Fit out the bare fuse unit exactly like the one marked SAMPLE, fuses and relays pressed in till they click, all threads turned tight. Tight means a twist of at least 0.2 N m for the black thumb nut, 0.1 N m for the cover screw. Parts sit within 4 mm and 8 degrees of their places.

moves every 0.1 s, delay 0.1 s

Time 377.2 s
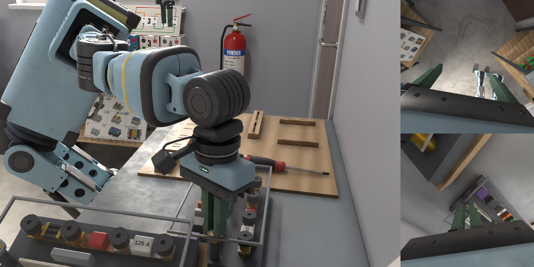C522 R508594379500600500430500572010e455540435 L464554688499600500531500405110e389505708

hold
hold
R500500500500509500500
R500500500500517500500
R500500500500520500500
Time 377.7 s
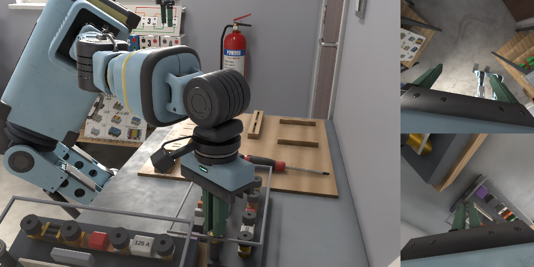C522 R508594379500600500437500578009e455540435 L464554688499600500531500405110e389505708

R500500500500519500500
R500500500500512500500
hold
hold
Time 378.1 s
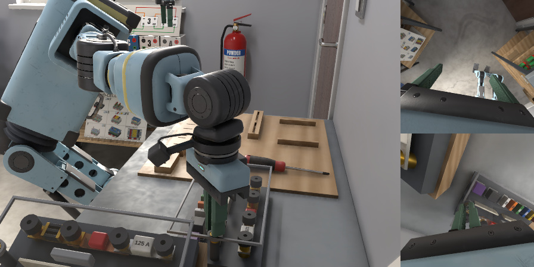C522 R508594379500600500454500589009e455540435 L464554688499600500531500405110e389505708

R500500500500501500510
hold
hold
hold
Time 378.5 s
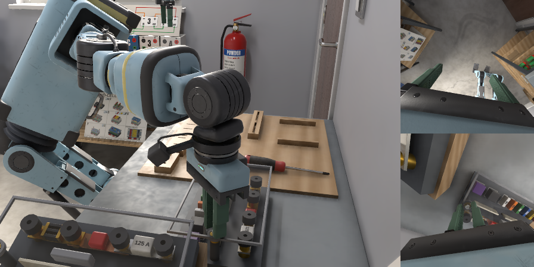C522 R508594379500600500455500589019e455540435 L464554688499600500531500405110e389505708

R500497500
R500484500500499500500
R500471500500498500500
R499465501500494500500e506501502
R498466502500491500500
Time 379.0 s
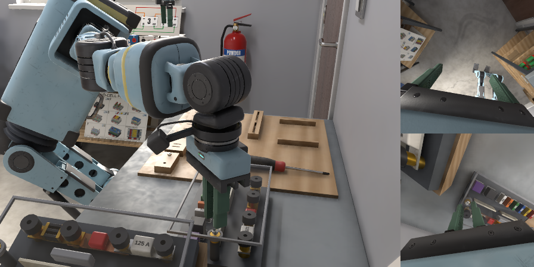C522 R508587379500600500454501589019e456540435 L464554688499600500531500405110e389505708

R497467503500489500500
R491467506500488501500
R486466510500487501500
R482468513500487500500
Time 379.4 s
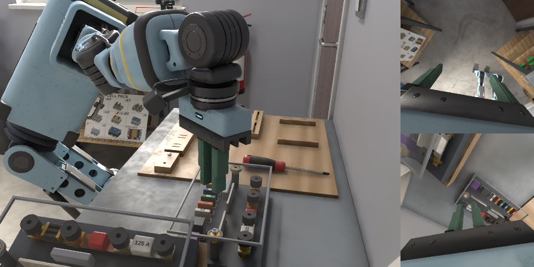C522 R507573380500600500441501580019e457539436 L464554688499600500531500405110e389506708

R481483515500489500500
R481498516500491500500
R482506516501492500500e460490496
R481506516501492500500e462488499
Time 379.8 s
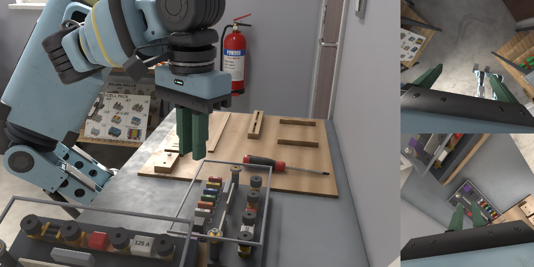C522 R499564386500600498428501569019e441534433 L464554688499600500531500405110e389506708

R479508523501490500500e458486502
R476514534501486500500e451484505
R476519543501483500500e452488507
R480521548501482500500e457497508
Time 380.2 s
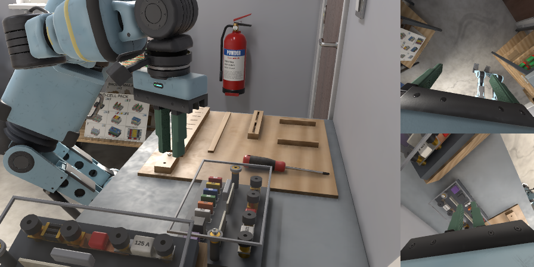C522 R489568396500600499418501557019e422528433 L464554688499600500531500405110e389505708

R485521550501482500500e466504507
R489521551501482500500e473505506
R493521552501482500500e479505505
R495520553501482500500e485505504
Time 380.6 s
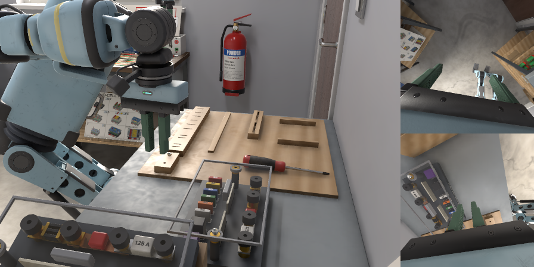C522 R482577418500600499406500533019e407528436 L464554688499600500531500405110e389506708

R497520553500482500500e491506502
R499520553500481500500e496505500
R501520552501481500500e502504498
R502520552501482500500e509505496
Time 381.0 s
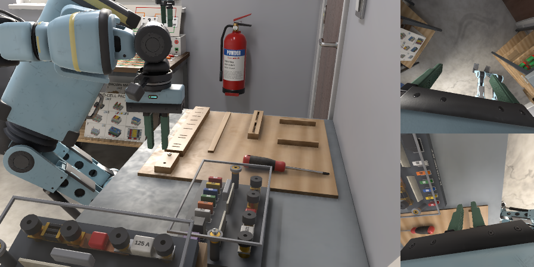C522 R479586441500600499400500506019e402530437 L464554688499600500531500405110e389505708

R503518550501483500500e514505494
R504516546501485500500e519504493
R505513537500488500500e520504493 L500500500
R503510527500491500500
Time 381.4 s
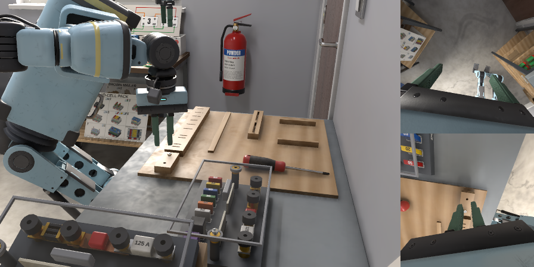C522 R480594462500600500402500480019e408532435 L464554688499600500531500405110e389505708

R502506516501494500500
R501502507
hold
hold
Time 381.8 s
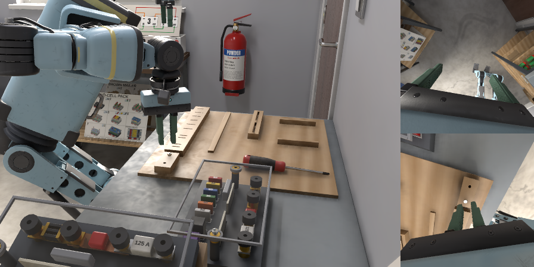C522 R481597470500600500404500471019e413533434 L464554688499600500531500405110e389505708

hold
R500500499500500500511
hold
R500500500
hold
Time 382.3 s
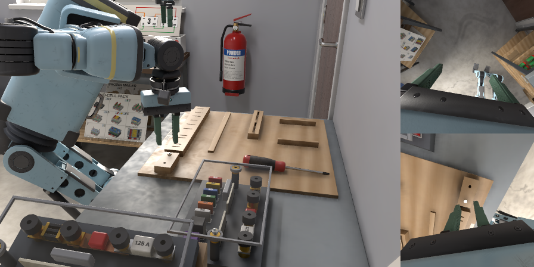C522 R481597470500600501404500471030e413533434 L464554688499600500531500405110e389505708

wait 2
R500501500500500500494
R500504500
R501506500
R501506501
R501505501
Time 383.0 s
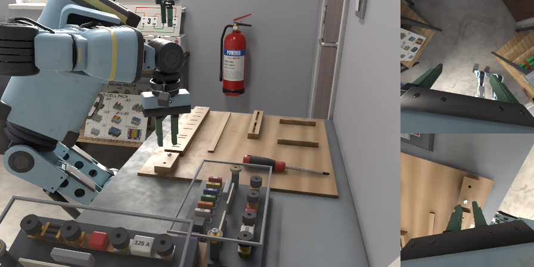C522 R481598470500600501404500471024e414533434 L464554688499600500531500405110e389505708

R501505500
R501506500
R501506500
R501505500
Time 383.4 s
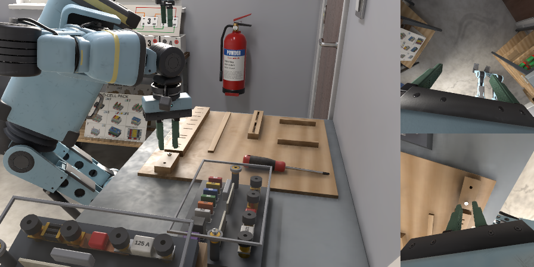C522 R482601470500600501404500471024e415533433 L464554688499600500531500405110e389505708

R501505501
R501506501
R501506500
R500506500
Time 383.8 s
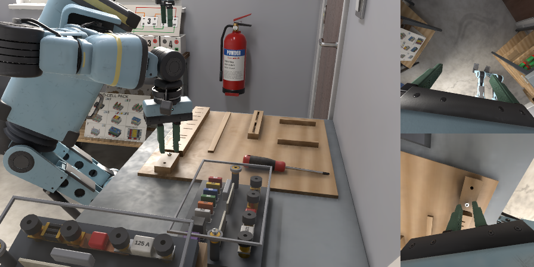C522 R482603471500600501404500471024e416533433 L464554688499600500531500405110e389505708

R500505500
R500505500
R500506500
R500506500
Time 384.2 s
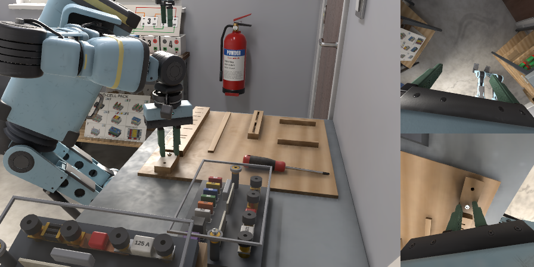C522 R482606471500600501404500471024e417533433 L464554688499600500531500405110e389505708

R500500500
hold
hold
hold
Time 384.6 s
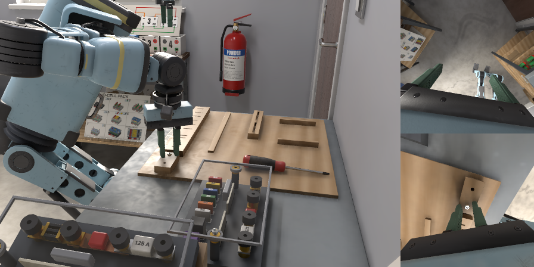C522 R482606471499600501404500471024e417533433 L464554688499600500531500405110e389506708

hold
hold
R500500500500500500483
hold
hold
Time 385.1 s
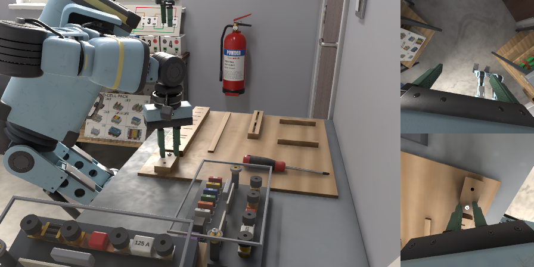C522 R482606471500600501404500471017e417532433 L464554688499600500531500405110e389506708

hold
hold
hold
R500485500
R501470499500499500500
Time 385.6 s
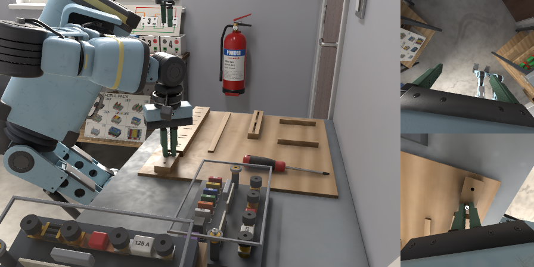C522 R482605471499600501404500471010e417532433 L464554688499600500531500405110e389505708

R507460498500495500500e500501500
R517458496500491500500e511505497
R532468491500488500500e528506495
R543481485500486500500e538507495
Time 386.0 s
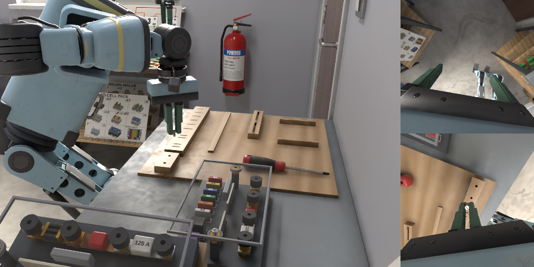C522 R487588469500600500407500462010e417533433 L464554688499600500531500405110e389505708

R544488476500485500500e536507497
R540490467500485500500
R534490461500486500500
R530490457499486500500
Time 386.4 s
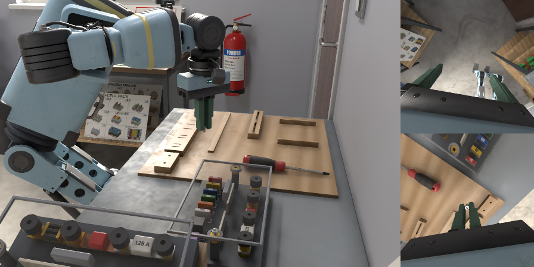C522 R505583458500600501418500443010e432535432 L464554688499600500531500405110e389505708

R529493455499485499500
R527498456499486499500e519508501
R522509463499488500500
R515520474499490500500
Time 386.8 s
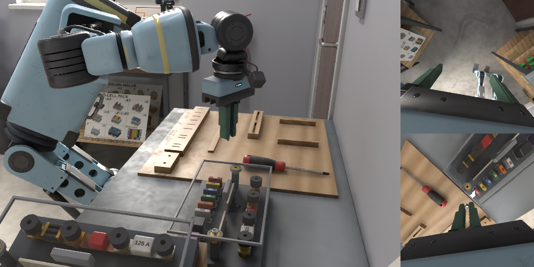C522 R518581440500600501431501427010e440537432 L464554688499600500531500405110e389506708

R507524486499494499500
R502520495
R500511499
R500504500500500500500
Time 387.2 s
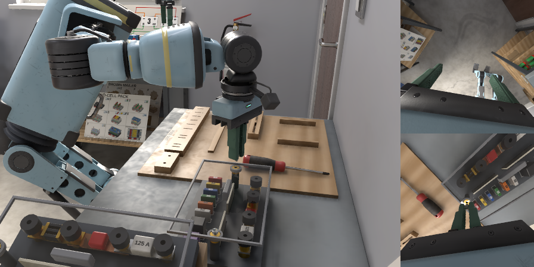C522 R521589435500600501437501422010e443538432 L464554688499600500531500405110e389506708

hold
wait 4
R500501501
R499502502499500501500
R499503502
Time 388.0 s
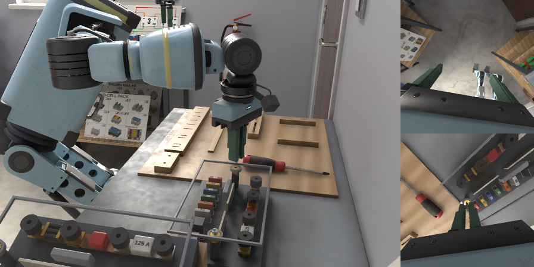C522 R521590435500600501437501422010e443538432 L464554688499600500531500405110e389506708

R500504501
R500504500
R500503500
R500503500
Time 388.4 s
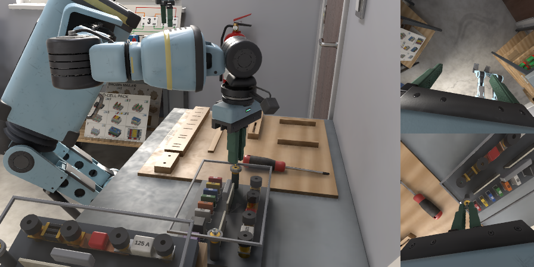C522 R520592435499600500437499422010e443538432 L464554688499600500531500405110e389506708

R500503500
R500502500
R500502500
R500503500
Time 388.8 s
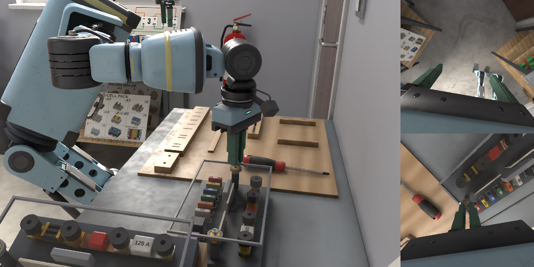C522 R520593435499600500437499422010e443538432 L464554688499600500531500405110e389506708

R500503500
R500503500
R500503500
R500500500
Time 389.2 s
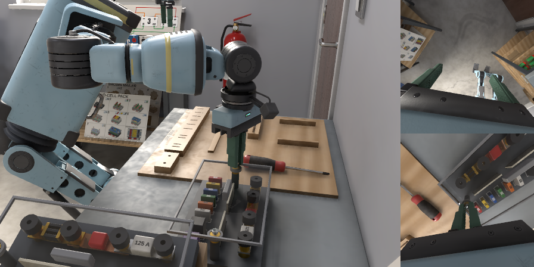C522 R520594435499600500437499422010e443538432 L464554688499600500531500405110e389506708

hold
hold
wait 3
R500500500500522500495
R500500500500545500500
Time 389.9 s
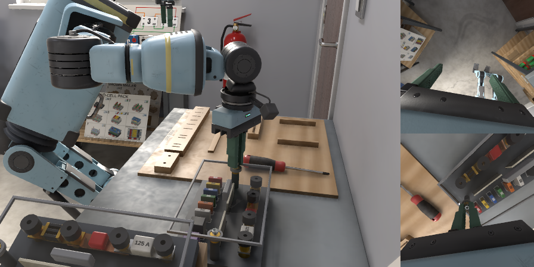C522 R520594435499600500434499425010e443538432 L464554688499600500531500405110e389506708

R500500500500554500500
R500500500500555500500e500501500
R500500500500555500500
R500500500500555500500
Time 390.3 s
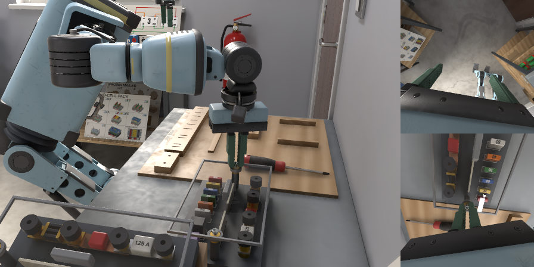C522 R521594435499600500400499495009e443538433 L464554688499600500531500405110e389506708

R499500500500556500500
R499500500499556500500e500500500
R499500500499555500500
R499500500500551500500
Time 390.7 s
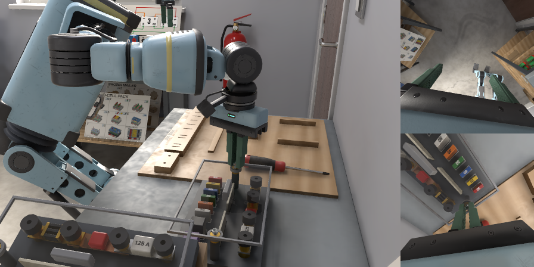C522 R521594435499600500429500570009e443537433 L464554688499600500531500405110e389506708

R499499500500532500500
R498499500500512500500
hold
hold
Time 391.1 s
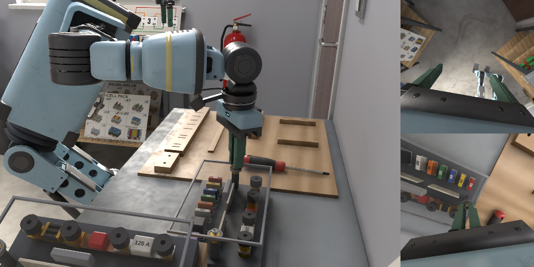C522 R521594435500600500462500592009e443537433 L464554688499600500531500405110e389506708

R500500500500500500500
hold
hold
hold
R499499500500476500510
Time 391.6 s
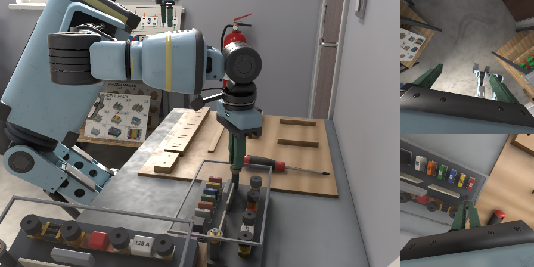C522 R521594435500600500462500593009e443537433 L464554688499600500531500405110e389506708

R498499500500453500500
R499500500499446500500
R500500500499446500500e500501500
R500500501500445500500
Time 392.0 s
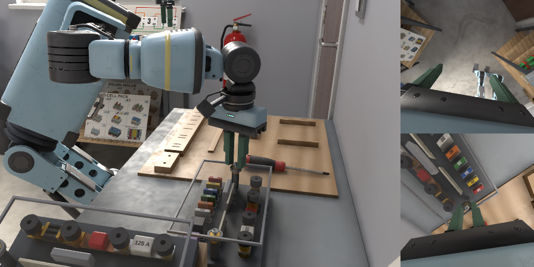C522 R520594435500600500414500551019e443536433 L464554688499600500531500405110e389506708

R500500501500445500500
R500500500500445500500e499504499
R500500500500445500500
R501500500500445500500
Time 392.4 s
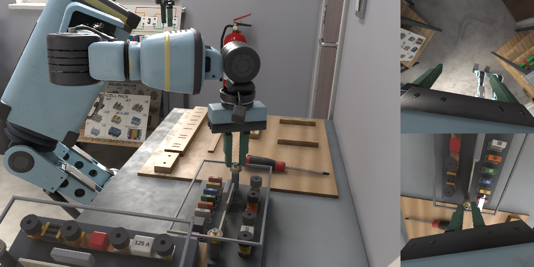C522 R520594435500600500404500472019e443537433 L464554688499600500531500405110e389506708

R500501500500445500500
R500500500500445500500
R500500500500445500500e499503500
R500500500500445500500
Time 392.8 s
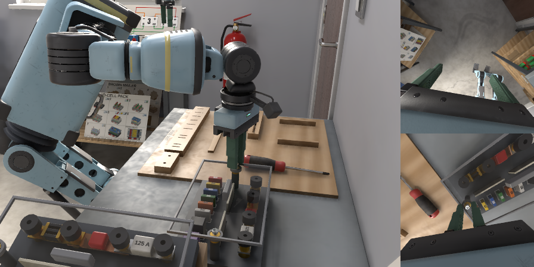C522 R520594435500600500456500410019e443537433 L464554688499600500531500405110e389505708

R500500500500445500500
R500499500500446500500
R500500500500446500500e500501500
R500500500500445500500
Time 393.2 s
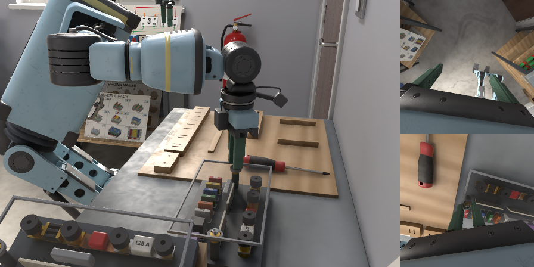C522 R520594435500600501535501406019e443537433 L464554688499600500531500405110e389506708

R500500500500445500500
R500500500500445500500e500502500
R500500500500445500500
R500500500500445500500
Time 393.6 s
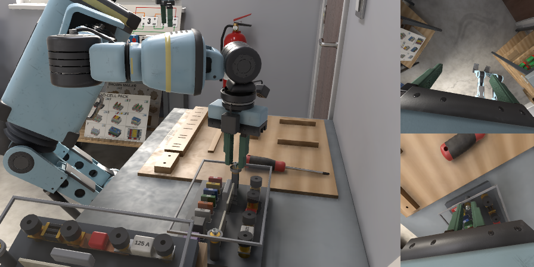C522 R520594435500600501593501462019e443538433 L464554688499600500531500405110e389506708

R500500500500445500500e498503499
R500500500500445500500
R500500500500445500500
R499501500500445500500
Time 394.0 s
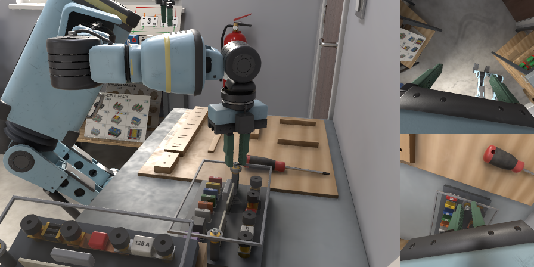C522 R520594435500600500591500542019e443538432 L464554688499600500531500405110e389505708

R500500500500446500500
R500500500500446500500e501504500
R500500500500449500500
R500500500500467500500
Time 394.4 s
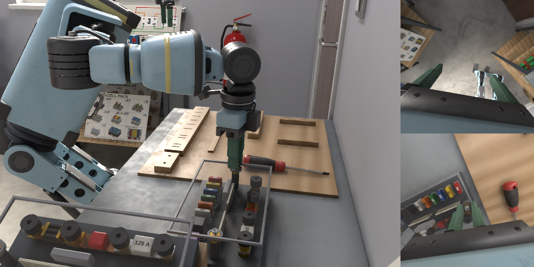C522 R520594435500600500532500595019e443538432 L464554688499600500531500405110e389506708

hold
hold
hold
R500500500500523500481
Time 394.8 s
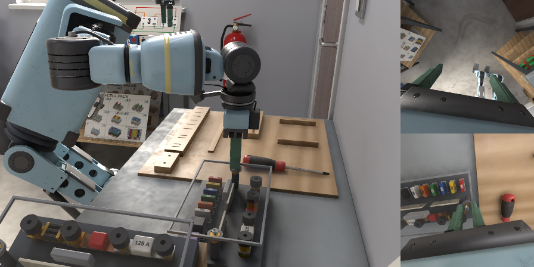C522 R520594435500600500513500599019e443539432 L464554688499600500531500405110e389506708

R500500500500546500500
R500500500500554500500
R500500500500554500500e501501500
R500499500500555500500
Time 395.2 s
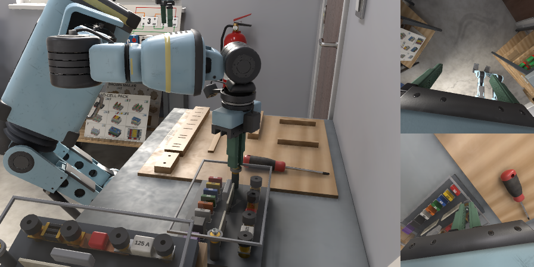C522 R520594435500600500569500572009e443538432 L464554688499600500531500405110e389506708

R500499500500555500500
R500499500500555500500
R500499500500555500500e500500500
R499499500500555500500
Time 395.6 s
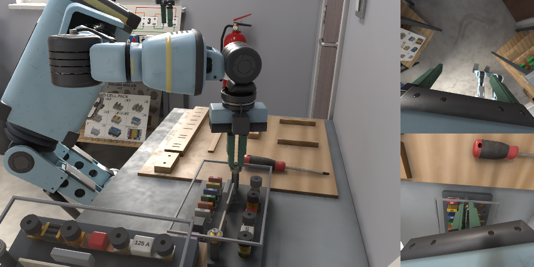C522 R521594435500600500600500498009e443538433 L464554688499600500531500405110e389506708

R499499500500555500500
R499499500500555500500e501500500
R499499500500555500500
R498499500500555500500
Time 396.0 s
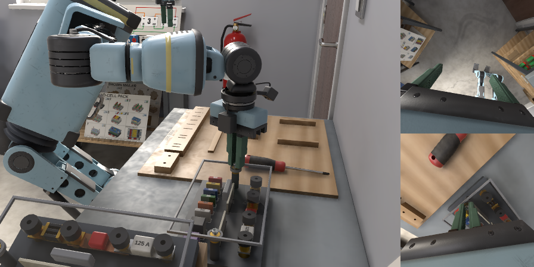C522 R521594435500600500567500425009e443537433 L464554688499600500531500405110e389506708

R498499500500555501500e500501500
R498499500500555501500
R498499501500555500500
R498499501500555500500
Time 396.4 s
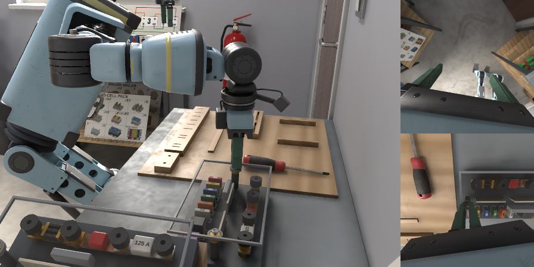C522 R521594435500600500491500400009e443538433 L464554688499600500531500405110e389506708

R498499501500555501500e500501500
R498499501501555501500
R499499502501555500500
R499499502500555500500e501499500
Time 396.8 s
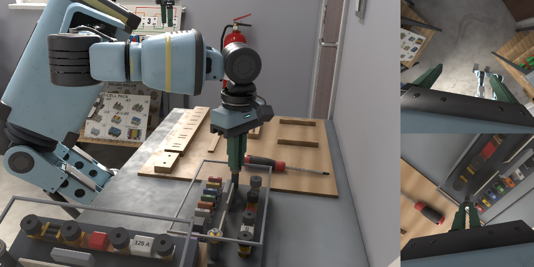C522 R521594435500600500420500440009e443537433 L464554688499600500531500405110e389506708

R499499502500554500500
R499499502500554500500
R499499502500552500500e500501500
R500499502500540500500
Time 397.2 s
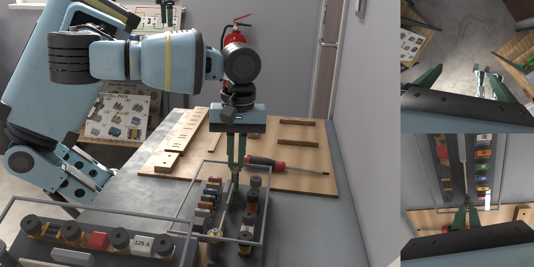C522 R520594435500600500401500516009e443536433 L464554688499600500531500405110e389506708

R500499502500527500500
R500499502500520500500
R500499502500518500500
R500499502500518500500
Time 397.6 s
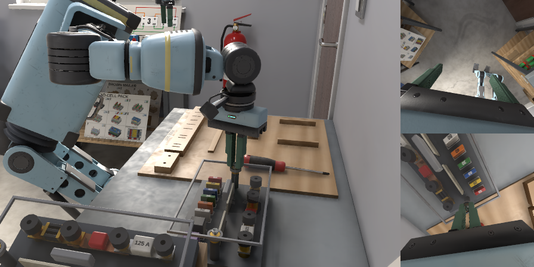C522 R520594435500600500416500554009e443536433 L464554688499600500531500405110e389506708

R501499502500520500500
R501499502500533500500e502501500
R501499502500543500500
R501499502500530500500
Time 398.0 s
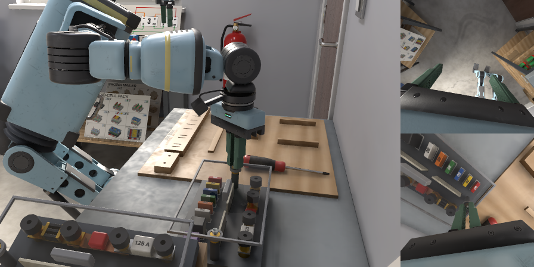C522 R520594435499600500445500584009e443536433 L464554688499600500531500405110e389506708

R501499501500511500500
R501499501500502500500
hold
R501499501500496500510
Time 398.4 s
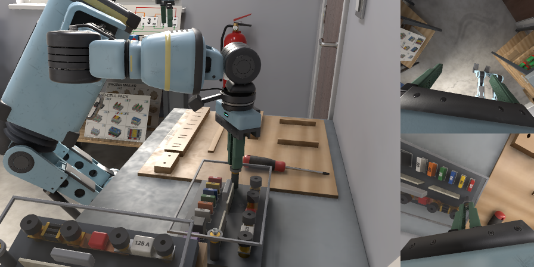C522 R520594435499600500462500592009e443536433 L464554688499600500531500405110e389506708

R501499501500477500500
R500499501500456500500e501503500
R500500500500447500500
R500500500500445500500
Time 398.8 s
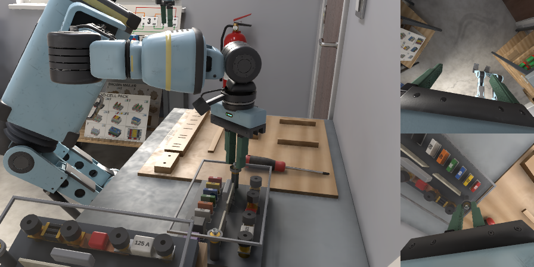C522 R520594435499600500426499568019e443536433 L464554688499600500531500405110e389506708

R500500500500445500500
R500500500501445500500e500504499
R500500500501445500500
R500500500500445500500
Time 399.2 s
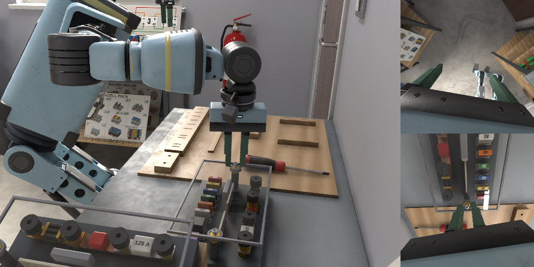C522 R520594435500600501400500492019e443537433 L464554688499600500531500405110e389506708

R499501500499445500500
R500500500500446500500
R500500500500446500500e502502500
R500500500500445500500
